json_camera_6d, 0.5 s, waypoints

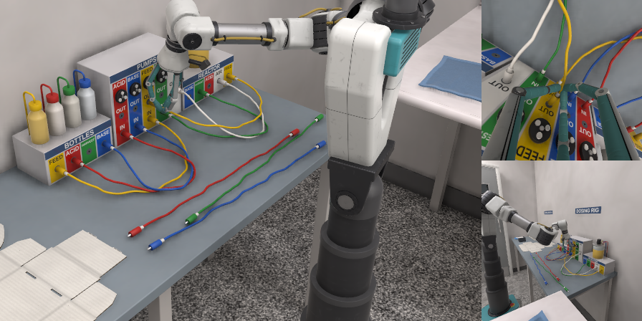R -212 -146 1871, -25 71 67, -56 46 -69, 2, tips 0 -8 200, 7 5 200, -2 6 199. Base. Camera 1795, 3 -83 -55
{"arm": {"position": [-0.212, -0.146, 1.871], "rotation": [0.790, 0.543, -0.284, -0.561, 0.456, -0.691], "gripper": 0.002, "thumb": [0.000, -0.008, 0.200], "index": [0.007, 0.005, 0.200], "middle": [-0.002, 0.006, 0.199]}, "base": [0.000, 0.000, 0.000]}

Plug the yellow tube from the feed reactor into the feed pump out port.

{"arm": {"position": [-0.221, -0.152, 1.879], "rotation": [0.788, 0.548, -0.279, -0.562, 0.455, -0.691], "gripper": 0.060, "thumb": [0.000, 0.028, 0.182], "index": [-0.034, -0.020, 0.174], "middle": [0.035, -0.020, 0.173]}, "base": [0.000, 0.000, 0.000]}
